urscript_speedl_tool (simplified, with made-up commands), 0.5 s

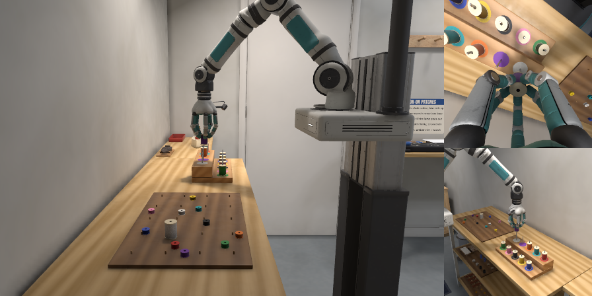R -75 204 1445, 0 100 -1, -44 -1 -90, 26, tips 0 -20 146, 19 -6 147, 12 17 147, -14 18 147, -20 -6 146. Base. Camera 396, 0 18 98, 100 -1 0

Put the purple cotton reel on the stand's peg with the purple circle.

speedl(in_tool([-0.059, -0.086, 0.021, 0.00, 0.00, 0.00]), a=5)
rq_move(237)
set_thumb([0.000, 0.000, 0.000])
set_index([0.000, 0.000, 0.000])
set_middle([0.000, 0.000, 0.000])
set_ring([0.000, 0.000, 0.000])
set_little([0.000, 0.000, 0.002])
set_base([0.000, 0.000, 0.000])
